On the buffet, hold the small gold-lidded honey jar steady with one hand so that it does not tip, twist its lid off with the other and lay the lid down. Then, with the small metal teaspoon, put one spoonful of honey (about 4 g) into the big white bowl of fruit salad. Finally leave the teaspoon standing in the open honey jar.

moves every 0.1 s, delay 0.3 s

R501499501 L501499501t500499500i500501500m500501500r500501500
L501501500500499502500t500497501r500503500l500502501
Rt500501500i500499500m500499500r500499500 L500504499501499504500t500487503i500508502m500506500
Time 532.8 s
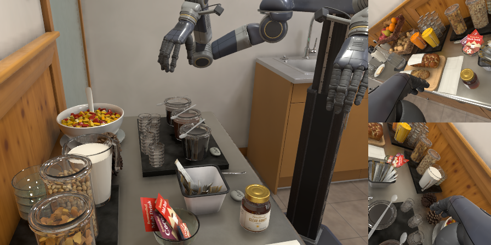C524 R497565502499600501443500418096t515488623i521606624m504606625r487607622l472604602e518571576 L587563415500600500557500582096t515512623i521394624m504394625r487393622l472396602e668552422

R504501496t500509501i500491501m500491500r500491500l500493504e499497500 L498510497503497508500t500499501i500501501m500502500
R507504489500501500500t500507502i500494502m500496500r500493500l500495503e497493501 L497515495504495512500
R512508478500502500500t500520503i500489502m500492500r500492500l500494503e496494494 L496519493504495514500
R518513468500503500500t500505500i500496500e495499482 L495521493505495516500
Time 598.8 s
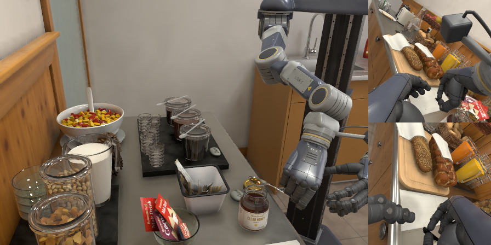C524 R563615389485598510455502411000t518535607i519554607m507545565r490542557l478541552e567561486 L581611398403526505505500600088t515505624i521402625m504402625r487401621l472401605e692609471

R476485518499505498500e470502512
R474483521499504498500
R471483523499505498500
R468486524499506499500
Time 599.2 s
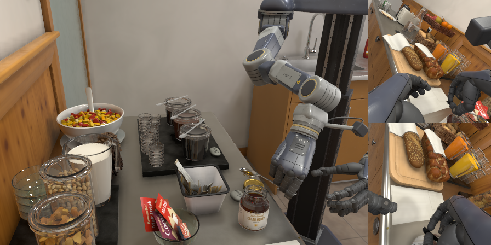C524 R556611395487599510451502413000t518535607i519554607m507545565r490542557l478541552e556563491 L580611399403526505505500600088t515505624i521402625m504402625r487401621l472401605e692609471

R465489526500506499500
R463493529500506499500
R460495531500507499500e473505523
R458497532501508500500e475504525
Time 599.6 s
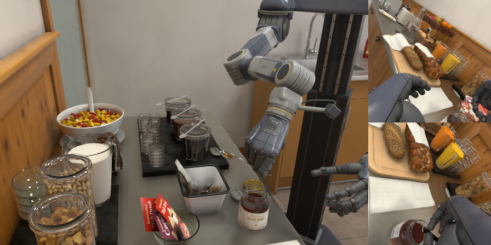C524 R542605405490599509444502417000t518535607i519554607m507545565r490542557l478541552e543566499 L581611399403526505505500600088t515505624i521402625m504402625r487401621l472401605e692609471

R457498532501508500500e478505525
R457499532500507500500e480507526
R458498532500507500500e482506526
R458498533500507500500e484505525
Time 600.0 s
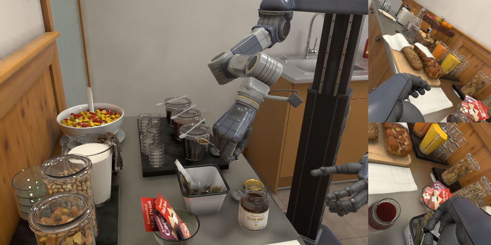C524 R524604419492599510435502424000t518535607i519554607m507545565r490542557l478541552e532569511 L580611399403526505505500600088t515505624i521402625m504402625r487401621l472401605e692609471

R457498533500508500500e485503525
R457499532500508500500e487502524
R458498532501507500500e489502523
R458498532501507501500e490501522
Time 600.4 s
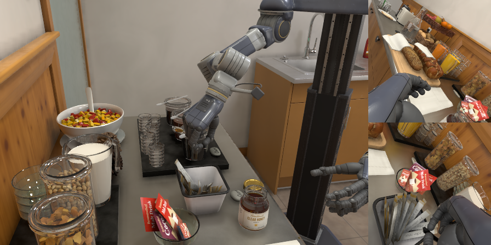C524 R506603434493599510427502432000t518535607i519554607m507545565r490542557l478541552e524572524 L580611399403526505505500600088t515505624i521402625m504402625r487401621l472401605e692609471

R458498532500508501500e491500521
R458498532500508500500e492499520
R458498532500508500500e493498519
R458498532500507501500e494498517
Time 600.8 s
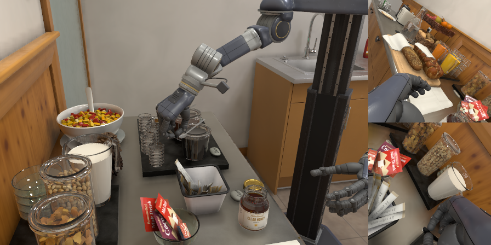C524 R487603448494599511419502441000t518535607i519554607m507545565r490542557l478541552e520572534 L580611399404526505505500600088t515505624i521402625m504402625r487401621l472401605e692609471

R458498532500507501500e494497515
R459499532500507500500e494495513
R460500531500507500500e495494511
R462500530499507500500
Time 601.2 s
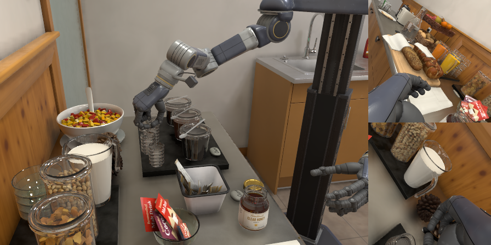C524 R469602463495599512413502450000t518535607i519554607m507545565r490542557l478541552e517572543 L580611399404526505505500600088t515505624i521402625m504402625r487401621l472401605e692609471

R464501528499507500500
R465502528499507500500
R466502527499506501500
R467503527499506501500
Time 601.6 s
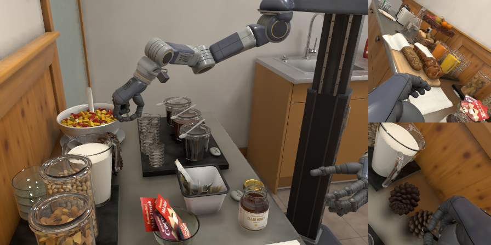C524 R451603476498599512408502460000t518535607i519554607m507545565r490542557l478541552e516570548 L580611399404526505505500600088t515505624i521402625m504402625r487401621l472401605e692609471

R470502524499505500500
R475501520499504500500
R484501514499503500500e497491499
R491500509499502501500
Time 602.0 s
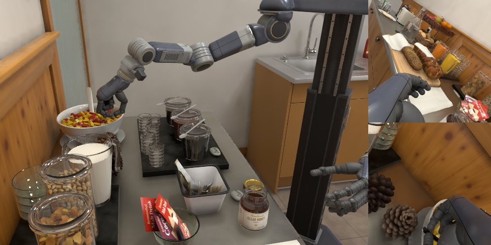C524 R437605488499599510405502468000t518535607i519554607m507545565r490542557l478541552e514567549 L580611399404526505505500600088t515505624i521402625m504402625r487401621l472401605e692609471

R496496505497501500500
R499493504494501498500
R500489503489500497500
R501486504484500496500
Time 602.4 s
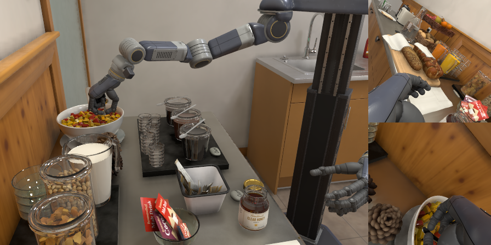C524 R431605492500600508404502471000t518535607i519554607m507545565r490542557l478541552e514565550 L580611399404526505505500600088t515505624i521402625m504402625r487401621l472401605e692609471

R501484505482500495500
R500484505482500495500
R500485505482500495500
R500486506482500495500
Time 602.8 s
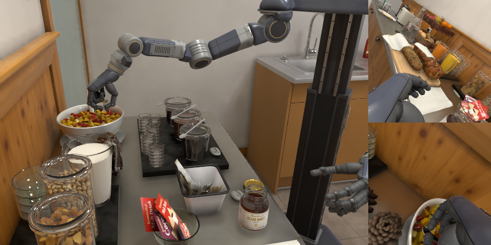C524 R431599493505599486404501471000t518535607i519554607m507545565r490542557l478541552e514567555 L580611399404526505505500600088t515505624i521402625m504402625r487401621l472401605e692609471

R499486508482500495500
R498486510482500494500
R499487510482500494500
R499488510482500495500
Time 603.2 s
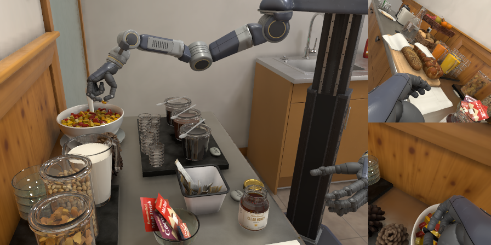C524 R430593494512591460404500471000t518535607i519554608m507545565r490542557l478541552e515570560 L580611399404526505505500600088t515505624i521402625m504402625r487401621l472401605e692609471

R499489511482500495500
R498490512482500495500
R498491513482500495500
R498492514482500494500
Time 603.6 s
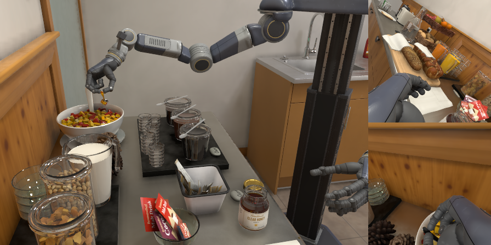C524 R430588498519575437404499471000t518535607i519554608m507545565r490542557l478541552e516572562 L580611399404526505505500600088t515505624i521402625m504402625r487401621l472401605e692609471

R498492514482500494500
R498492513483500495500
R499494510487500497500
R500496506491501498500
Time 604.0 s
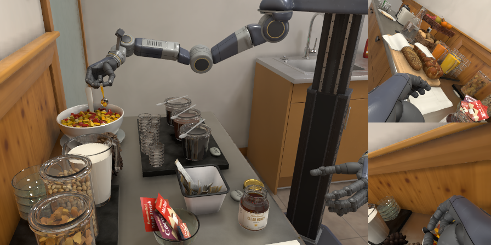C524 R428584503524553419404499471000t518535607i519554608m507545565r490542557l478541552e517573563 L580611399404526505505500600088t515505624i521402625m504402625r487401621l472401605e692609471

R501497503
R502498501499500500500
hold
R502499500
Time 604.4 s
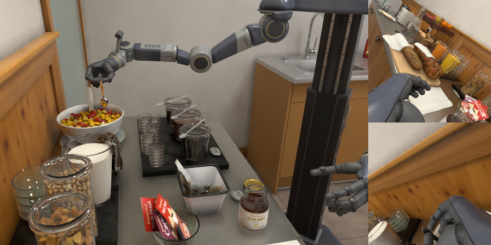C524 R427582506525540412404498472000t518535607i519554608m507545565r490542557l478541552e517573563 L580611399404526505505500600088t515505624i521402625m504402625r487401621l472401605e692609471

hold
hold
hold
hold
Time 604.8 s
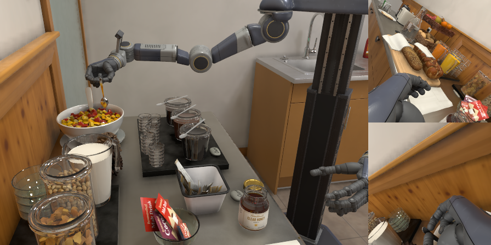C524 R427582506525540412404498472000t518535607i519554608m507545565r490542557l478541552e517573563 L580611399404526505505500600088t515505624i521402625m504402625r487401621l472401605e692609471

hold
hold
hold
hold
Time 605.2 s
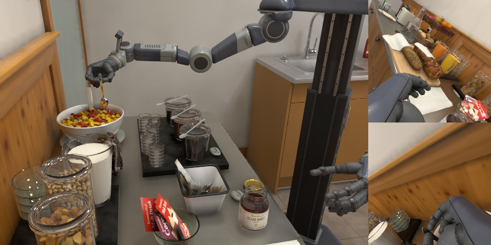C524 R427582506525540412404498472000t518535607i519554608m507545565r490542557l478541552e517573563 L580611399404526505505500600088t515505624i521402625m504402625r487401621l472401605e692609471

hold
hold
hold
R503499499
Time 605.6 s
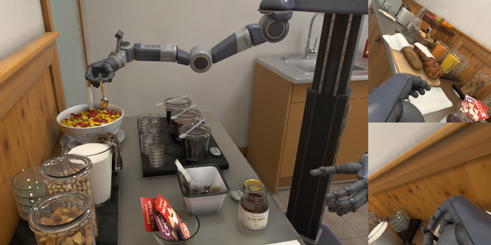C524 R427582506525540412404498472000t518535607i519554608m507545565r490542557l478541552e517573563 L580611399404526505505500600088t515505624i521402625m504402625r487401621l472401605e692609471

R504499498
hold
hold
hold
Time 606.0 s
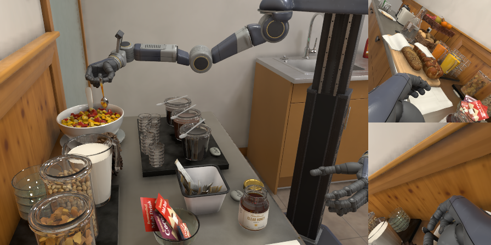C524 R428582505525540412404498472000t518535607i519554608m507545565r490542557l478541552e517574563 L580611399404526505505500600088t515505624i521402625m504402625r487401621l472401605e692609471

hold
hold
hold
hold
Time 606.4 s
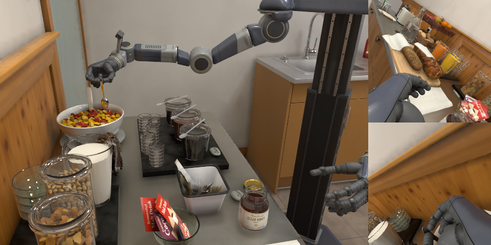C524 R428582505525540412404498472000t518535607i519554608m507545565r490542557l478541552e517574563 L580611399404526505505500600088t515505624i521402625m504402625r487401621l472401605e692609471

R501498503497500499500
R500497505494500498500
R499497509491500497500
R499497511488500497500
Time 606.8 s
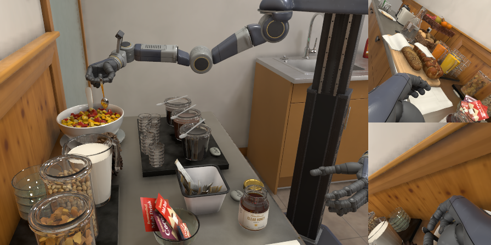C524 R428582505525538411404498472000t518535607i519554608m507545565r490542557l478541552e517573563 L580611399404526505505500600088t515505624i521402625m504402625r487401621l472401605e692609471

R498496512486500496500
R499497512487500496500
R501497509490500497500
R502497506493501498500
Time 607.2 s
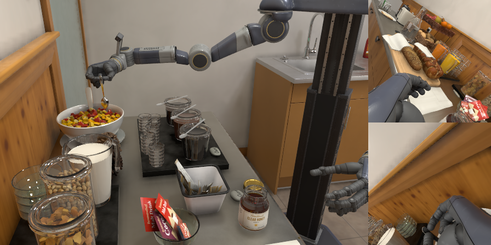C524 R427580510527521406404498472000t518535607i519554608m507545565r490542557l478541552e515569563 L580611399404526505505500600088t515505624i521402625m504402625r487401621l472401605e692609471

hold
hold
hold
hold
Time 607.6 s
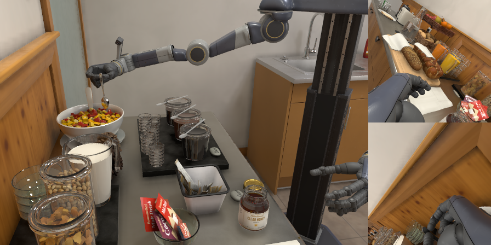C524 R426579512527509404404498473000t518535607i519554608m507545565r490542557l478541552e514567564 L580611399404526505505500600088t515505624i521402625m504402625r487401621l472401605e692609471

hold
hold
hold
hold
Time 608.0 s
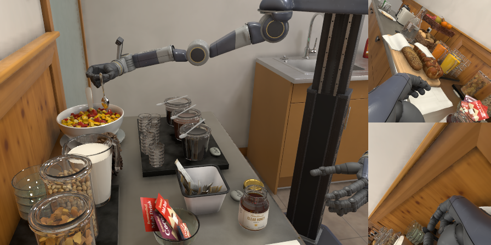C524 R426579512527510404404498473000t518535607i519554608m507545565r490542557l478541552e514567564 L580611399404526505505500600088t515505624i521402625m504402625r487401621l472401605e692609471

hold
hold
hold
hold
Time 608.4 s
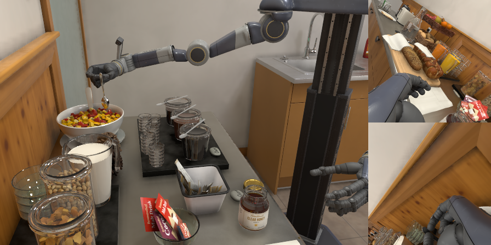C524 R426579512527510404404498473000t518535607i519554608m507545565r490542557l478541552e514567564 L580611399404526505505500600088t515505624i521402625m504402625r487401621l472401605e692609471

hold
hold
hold
hold
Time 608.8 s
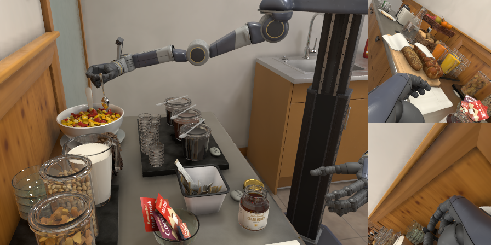C524 R426579512527510404404498473000t518535607i519554608m507545565r490542557l478541552e514567564 L580611399404526505505500600088t515505624i521402625m504402625r487401621l472401605e692609471

hold
hold
hold
hold
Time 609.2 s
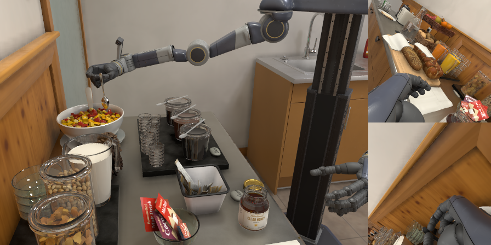C524 R426579512527510404404498473000t518535607i519554608m507545565r490542557l478541552e514567564 L580611399404526505505500600088t515505624i521402625m504402625r487401621l472401605e692609471

hold
hold
hold
hold
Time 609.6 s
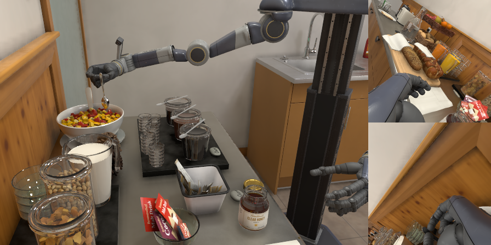C524 R426579512527510404404498473000t518535607i519554608m507545565r490542557l478541552e514567564 L580611399404526505505500600088t515505624i521402625m504402625r487401621l472401605e692609471

hold
hold
hold
hold
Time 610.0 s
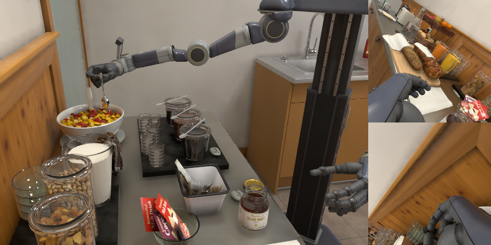C524 R426579512527510404404498473000t518535607i519554608m507545565r490542557l478541552e514567564 L580611399404526505505500600088t515505624i521402625m504402625r487401621l472401605e692609471

hold
hold
hold
hold
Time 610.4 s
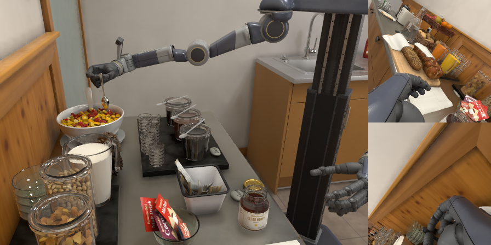C524 R426579512527510404404498473000t518535607i519554608m507545565r490542557l478541552e514567564 L580611399404526505505500600088t515505624i521402625m504402625r487401621l472401605e692609471

hold
hold
hold
hold
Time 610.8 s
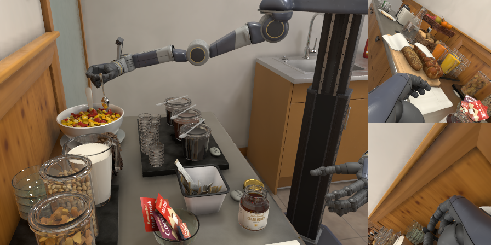C524 R426579512527510404404498473000t518535607i519554608m507545565r490542557l478541552e514567564 L580611399404526505505500600088t515505624i521402625m504402625r487401621l472401605e692609471

hold
hold
hold
hold
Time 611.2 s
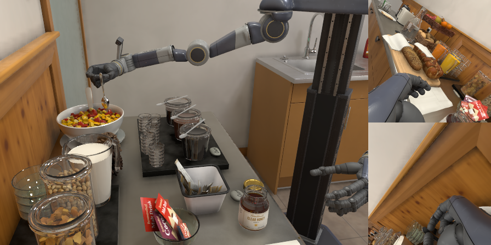C524 R426579512527510404404498473000t518535607i519554608m507545565r490542557l478541552e514567564 L580611399404526505505500600088t515505624i521402625m504402625r487401621l472401605e692609471

hold
hold
hold
hold
